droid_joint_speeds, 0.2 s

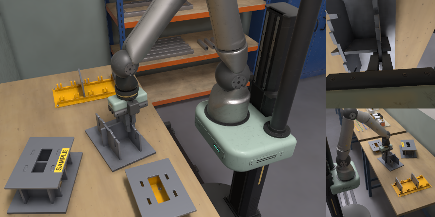R joints 8 11 13 127 -4 42 87, 415 28 61, 0 0 -100, -98 -19 0, 6. Torso joints 489. Base. Camera 596 795 696, -29 -76 -59, -93 36 0

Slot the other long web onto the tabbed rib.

[0.00, 0.01, 0.00, 0.01, 0.01, -0.02, -0.01, 0.80, -0.001, 0.000, 0.000, 0.00]
